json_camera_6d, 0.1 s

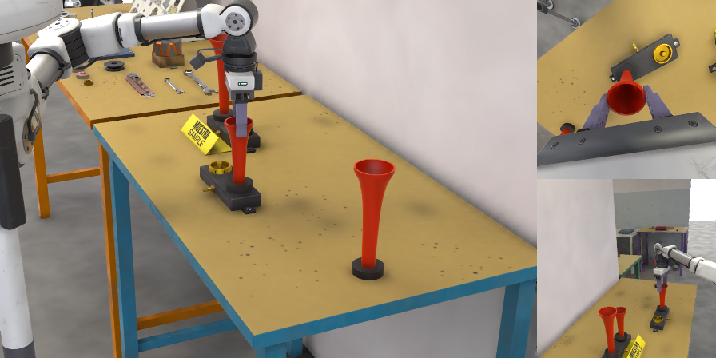R -59 -110 1833, -1 91 40, -14 -40 90, 58. Base. Camera 826, 1 -91 -41
{"arm": {"position": [-0.059, -0.110, 1.833], "rotation": [-0.990, 0.048, -0.132, -0.140, -0.402, 0.905], "gripper": 0.058}, "base": [0.000, 0.000, 0.000]}

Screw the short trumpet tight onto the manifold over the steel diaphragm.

{"arm": {"position": [-0.059, -0.110, 1.832], "rotation": [-0.996, 0.026, -0.080, -0.084, -0.397, 0.914], "gripper": 0.070}, "base": [0.000, 0.000, 0.000]}
